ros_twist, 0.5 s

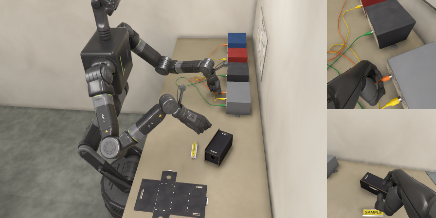R 467 -288 174, 15 40 -91, 94 -34 0, 12, tips 17 28 106, 18 66 107, 6 44 74, -10 40 66, -22 39 60. L 571 168 22, 36 -44 -82, -2 -89 46, 0, tips 16 -40 104, 19 -54 108, 7 -44 64, -10 -41 57, -22 -41 52. Base. Camera 504 -1314 1112, -15 76 -63, 99 14 -7

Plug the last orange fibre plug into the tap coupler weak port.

right_twist: {linear: {x: 0.000, y: 0.000, z: 0.000}, angular: {x: 0.00, y: 0.00, z: 0.00}}
right_gripper: {position: 0.012}
right_thumb: {thumb_x: 0.000, thumb_y: 0.000, thumb_z: 0.000}
right_index: {index_x: 0.000, index_y: 0.000, index_z: 0.000}
right_middle: {middle_x: 0.000, middle_y: 0.000, middle_z: 0.000}
right_ring: {ring_x: 0.000, ring_y: 0.000, ring_z: 0.000}
right_little: {little_x: 0.000, little_y: 0.000, little_z: 0.000}
left_twist: {linear: {x: 0.001, y: -0.002, z: -0.003}, angular: {x: 0.00, y: 0.00, z: 0.00}}
left_gripper: {position: 0.000}
left_thumb: {thumb_x: 0.000, thumb_y: 0.000, thumb_z: 0.000}
left_index: {index_x: 0.000, index_y: 0.000, index_z: 0.000}
left_middle: {middle_x: 0.000, middle_y: -0.001, middle_z: -0.002}
left_ring: {ring_x: -0.001, ring_y: -0.004, ring_z: -0.004}
left_little: {little_x: 0.000, little_y: 0.000, little_z: 0.000}
cmd_vel: {linear: {x: 0.000, y: 0.000}, angular: {z: -0.002}}
